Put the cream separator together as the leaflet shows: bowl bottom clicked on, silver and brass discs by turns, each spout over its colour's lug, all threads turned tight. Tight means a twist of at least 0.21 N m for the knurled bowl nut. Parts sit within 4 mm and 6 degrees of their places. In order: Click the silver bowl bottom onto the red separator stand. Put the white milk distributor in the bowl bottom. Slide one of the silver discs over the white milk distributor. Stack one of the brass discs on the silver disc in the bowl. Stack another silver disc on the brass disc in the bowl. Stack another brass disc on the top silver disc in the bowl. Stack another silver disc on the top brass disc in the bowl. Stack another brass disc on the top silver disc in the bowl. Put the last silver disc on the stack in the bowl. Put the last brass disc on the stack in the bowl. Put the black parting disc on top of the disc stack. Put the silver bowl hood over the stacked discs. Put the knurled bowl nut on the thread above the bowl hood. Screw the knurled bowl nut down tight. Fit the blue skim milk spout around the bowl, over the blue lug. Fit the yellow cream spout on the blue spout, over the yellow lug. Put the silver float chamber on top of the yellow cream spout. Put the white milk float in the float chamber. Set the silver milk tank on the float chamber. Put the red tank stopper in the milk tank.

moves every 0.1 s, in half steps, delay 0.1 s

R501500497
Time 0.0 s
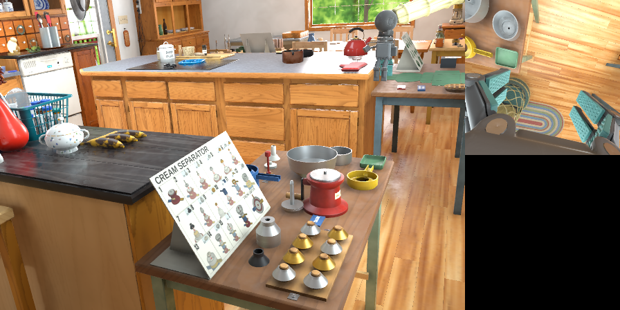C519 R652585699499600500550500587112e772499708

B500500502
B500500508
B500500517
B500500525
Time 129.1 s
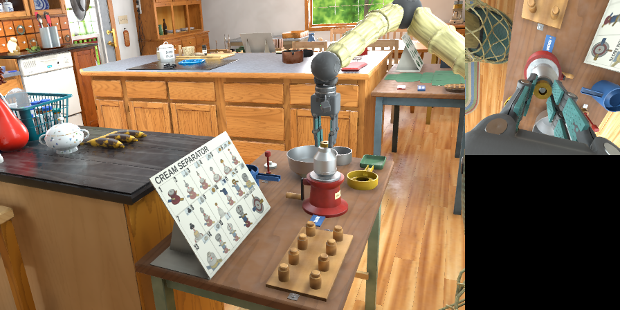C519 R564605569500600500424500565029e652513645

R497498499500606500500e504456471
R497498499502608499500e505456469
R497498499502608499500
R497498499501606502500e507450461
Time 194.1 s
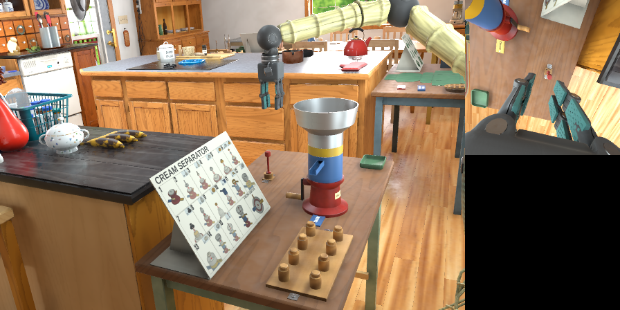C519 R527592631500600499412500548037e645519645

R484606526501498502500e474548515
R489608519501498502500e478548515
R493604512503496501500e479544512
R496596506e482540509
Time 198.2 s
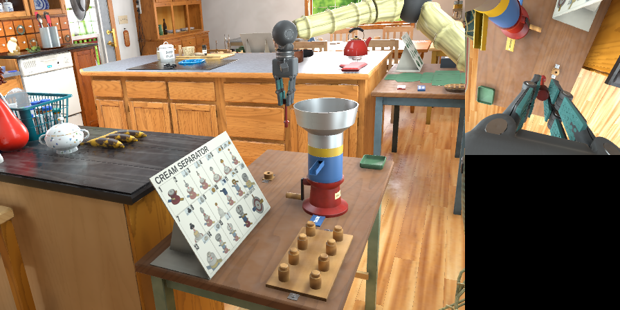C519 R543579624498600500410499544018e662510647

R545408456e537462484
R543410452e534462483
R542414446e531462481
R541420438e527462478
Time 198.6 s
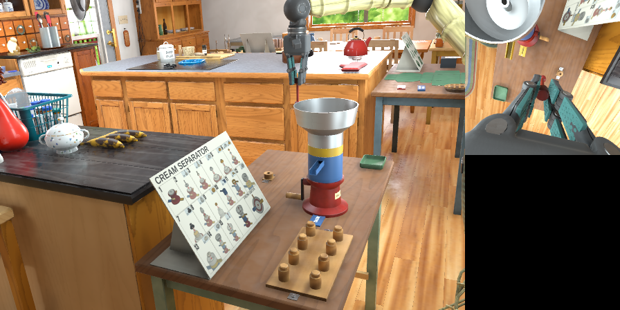C519 R552560614498600500410499544018e670502643

R539428430e521464474
R535440418e513464471
R530456407e506464471
R523476397e496466469
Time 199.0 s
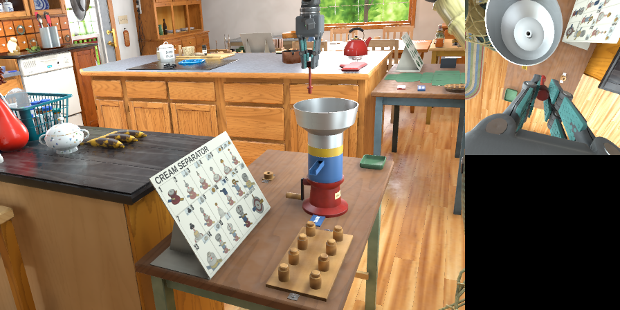C519 R560547598498600500410499544018e674494638

R518494391499500498500e486470467
R514516393e480476468
R512536403e476482474
R509558427e475494486
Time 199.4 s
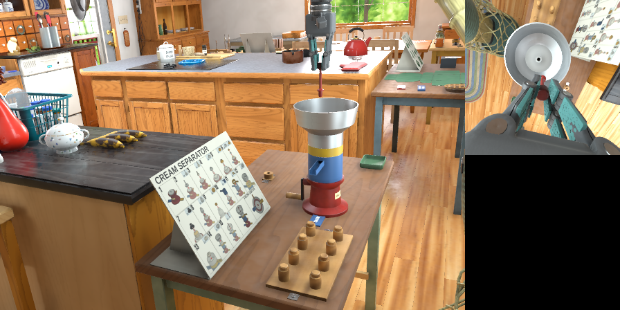C519 R563549575499600500410499544018e671488631

R506574453e476504496
R504570476e482512504
R502552490e488512508
R501526497e494508505
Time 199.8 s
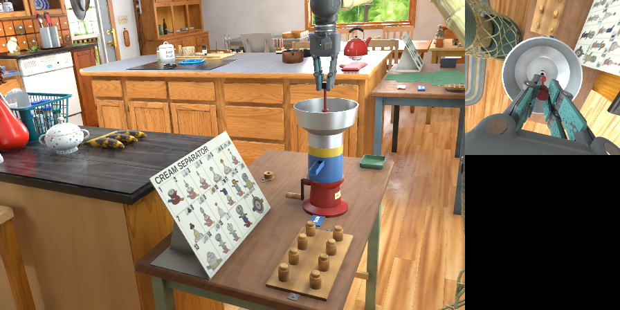C519 R564563569500600499410500544018e667490631

hold
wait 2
R501502502
R501504502
R501508502
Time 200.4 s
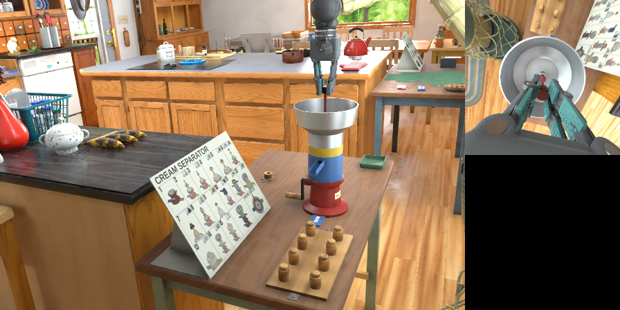C519 R564564569499600499410500544018e667490631

R500512500
R499514498
R499514498
R500516500
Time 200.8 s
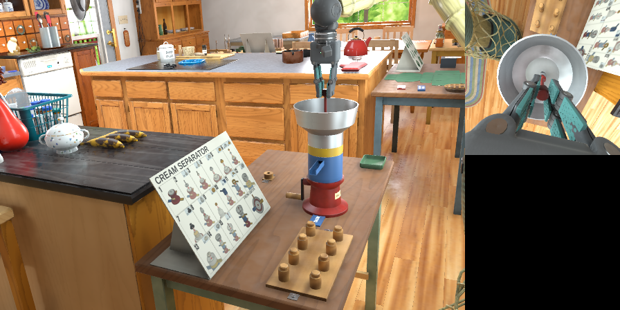C519 R564567569499600499410500544018e666491631

R500516500
R500514500
R500512500
R500508500
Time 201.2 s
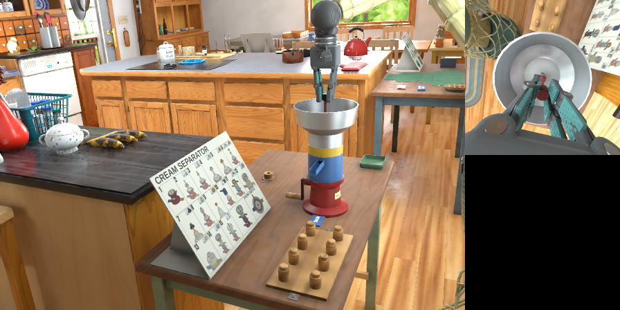C519 R564570569499600499410500544018e665491632

hold
hold
R499502498502500499526
hold
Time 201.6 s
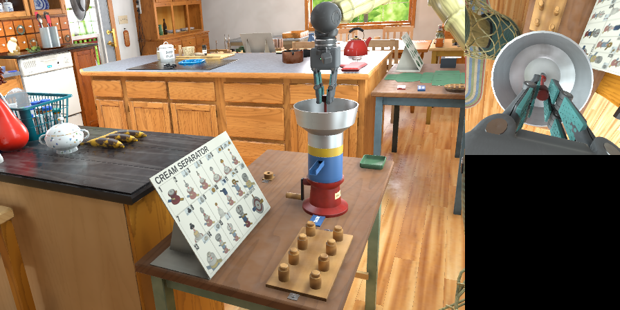C519 R564571569499600499410500544022e665491632

hold
hold
R502484499
R502458499e511494499
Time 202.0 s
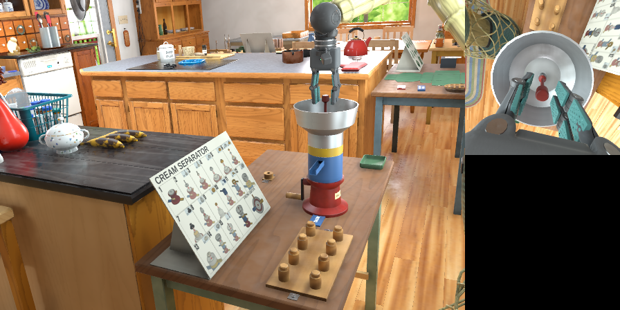C519 R564570569500600500410500544044e665491631

R516438497e524490499
R541436493
R569448486
R587468482
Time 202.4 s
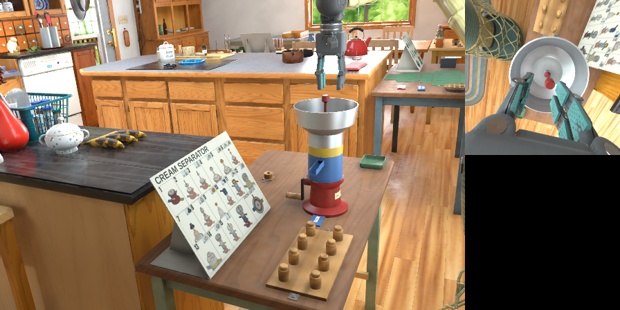C519 R572558568499600500410499544044e674488631

R596486482e573500517
R600496482e575508521
R597500484e571508518
R590500483e565508515
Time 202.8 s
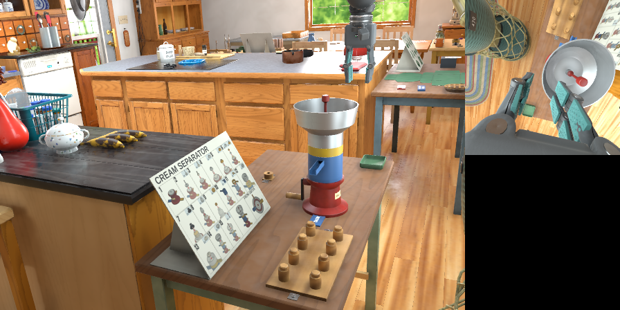C519 R593556564499600500410499544044e691488635

R573500484e547514519
R555502489e525526528
R535504494e507528528
R514502497
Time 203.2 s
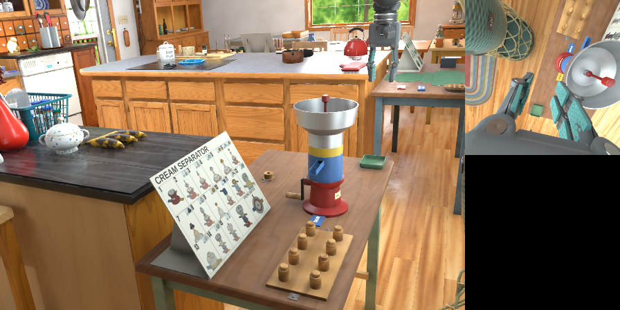C519 R606556562499600500410499544044e698493640

hold
hold
hold
hold
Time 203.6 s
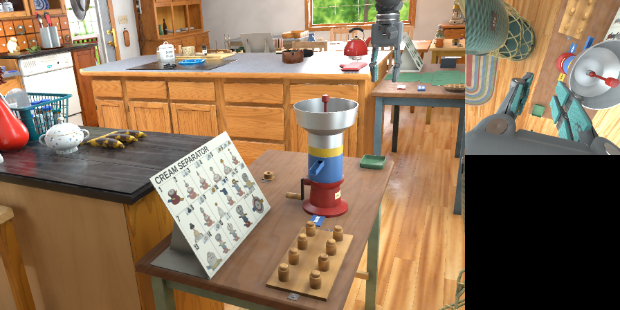C519 R606556561500600500410500544044e697493640

hold
hold
hold
hold
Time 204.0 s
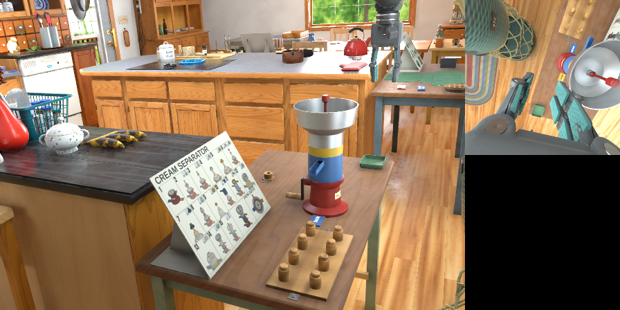C519 R606556561500600500410500544044e697493640

hold
hold
hold
hold
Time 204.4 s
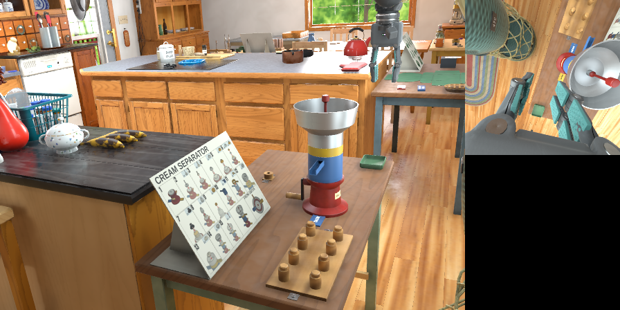C519 R606556561500600500410500544044e697493640

done
